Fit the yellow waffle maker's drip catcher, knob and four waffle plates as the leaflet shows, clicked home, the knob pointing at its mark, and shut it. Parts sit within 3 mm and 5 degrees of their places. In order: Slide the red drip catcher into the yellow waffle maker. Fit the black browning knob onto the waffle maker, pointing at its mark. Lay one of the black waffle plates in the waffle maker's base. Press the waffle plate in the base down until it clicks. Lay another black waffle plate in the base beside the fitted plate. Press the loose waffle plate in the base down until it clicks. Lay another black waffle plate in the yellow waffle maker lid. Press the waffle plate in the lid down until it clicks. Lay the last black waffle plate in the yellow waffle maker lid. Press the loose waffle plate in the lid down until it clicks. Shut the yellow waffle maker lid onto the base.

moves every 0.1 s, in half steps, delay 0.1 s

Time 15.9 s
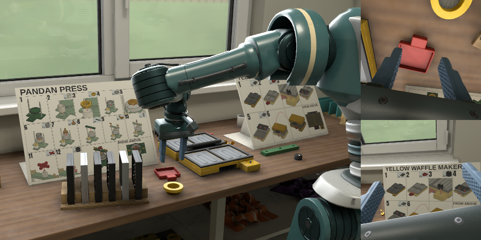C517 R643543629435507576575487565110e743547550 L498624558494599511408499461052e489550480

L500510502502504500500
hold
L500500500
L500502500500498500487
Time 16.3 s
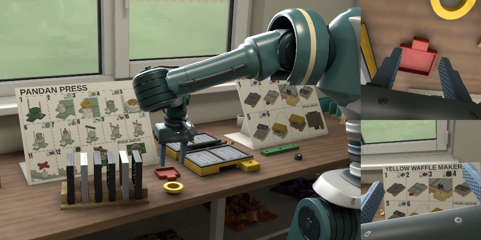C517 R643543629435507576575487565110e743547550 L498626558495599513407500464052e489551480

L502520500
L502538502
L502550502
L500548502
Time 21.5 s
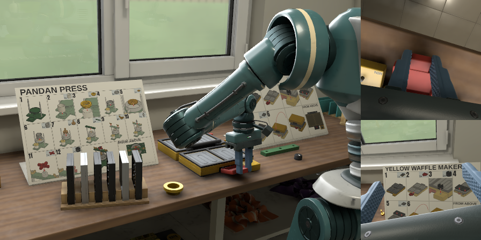C517 R643543629435507576575487565110e743547550 L554633563507599492419501441027e506581507

L502500506506500503500
L500504504511502507500
L494508504513504509500
L492508505515506511500
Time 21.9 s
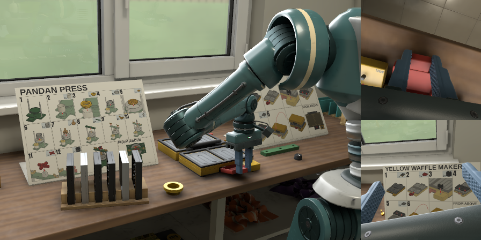C517 R643543629435507576575487565110e743547550 L554633564504600495419500441027e506581507

L492508505515506509500
L493508507513504507500
L493506509511504507500
L493504509511504507500
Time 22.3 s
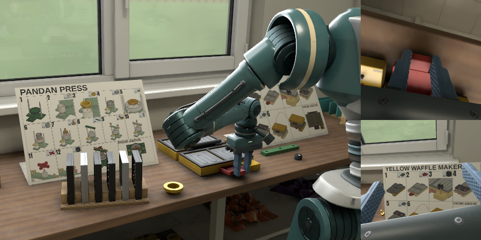C517 R643543629435507576575487565110e743547550 L553636565498600504417501445027e506581505

L493506507508504505500
L491506507506504503500
L491504509
L493502509
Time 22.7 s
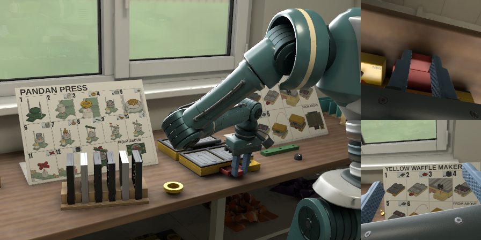C517 R643543629435507576575487565110e743547550 L551637566494599511415501447027e505581504

L495500510
L495500510
L493500511
L493500511
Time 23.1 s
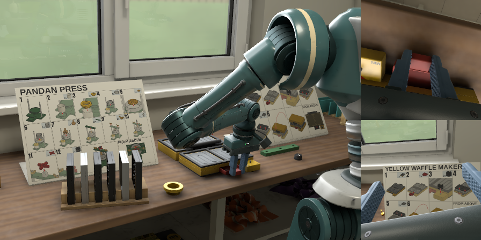C517 R643543629435507576575487565110e743547550 L550637568494599511415501447027e505581505

L493500511
L495500510
L495500508
L495500508
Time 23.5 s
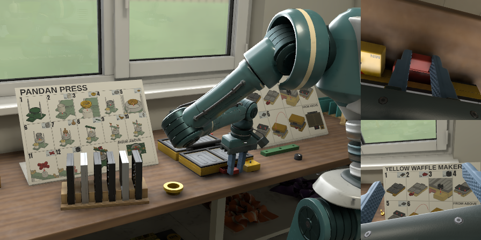C517 R643543629435507576575487565110e743547550 L548637571494599511415501447027e505580506

L493500511
L493500511
L493500511
L493500511
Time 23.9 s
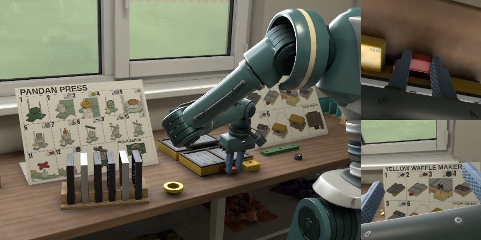C517 R643543629435507576575487565110e743547550 L547637573494599511415500448027e505580507

L493500511
L495500510
L495500510
L495500508
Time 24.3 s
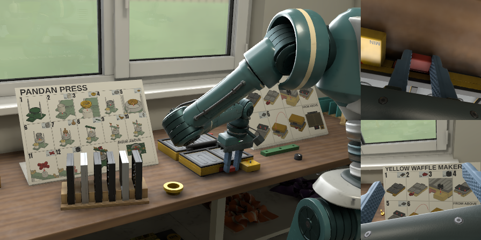C517 R643543629435507576575487565110e743547550 L545637575493599511415500447027e505580508

L495500508
hold
L498500500
hold
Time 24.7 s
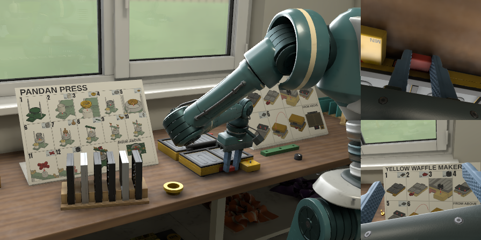C517 R643543629435507576575487565110e743547550 L545637575494599511415500447027e506580508

hold
hold
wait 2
L498500500500500500515
hold
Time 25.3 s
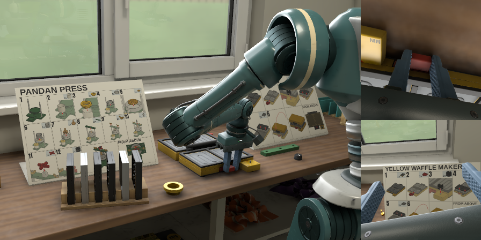C517 R643543629435507576575487565110e743547550 L545637575494599511415500447027e505580508

hold
hold
hold
hold
L505478494
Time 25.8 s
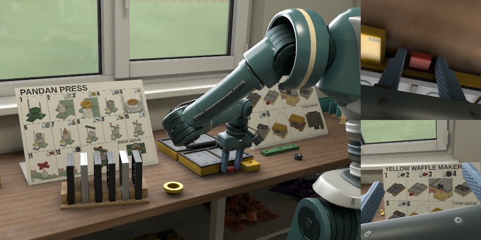C517 R643543629435507576575487565110e743547550 L545637575494599511415500447042e505580508

L511456487500500500508
L521432492502504500500
L536422503504508498500
L559436529508516495500
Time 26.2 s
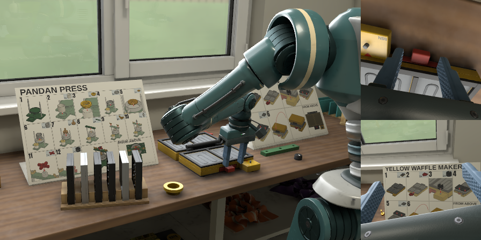C517 R643543629435507576575487565110e743547550 L547629574494599512414501448050e504579508

L581458551510524495500
L589474561512526497500
L592482562512528497500
L592490562508526499500
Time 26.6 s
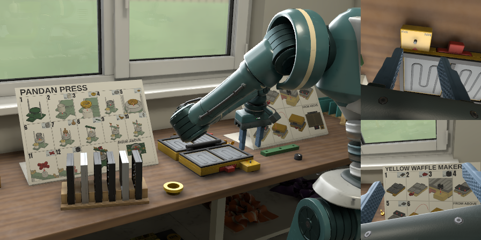C517 R643543629435507576575487565110e743547550 L563618582499598519408506462050e511582521

L594494564504526502500
L596498562500526504500e573494584
L591502560494526504500
L591506559488526505500
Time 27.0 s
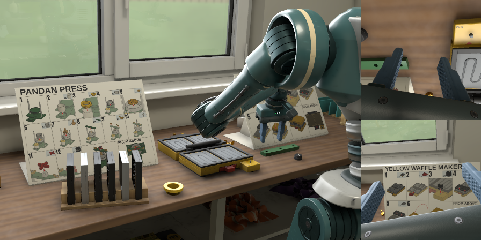C517 R643543629435507576575487565110e743547550 L582617596502598522402506481050e526583537

L591512557482526506500
L591520553478526504500
L580528547478524504500
L561534535484518501500
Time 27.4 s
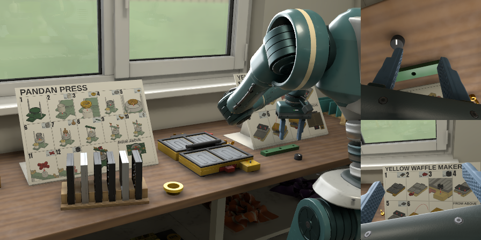C517 R643543629435507576575487565110e743547550 L601619608501600509400501499050e546578553

L536534521490510501500
L515522509
hold
L498502500
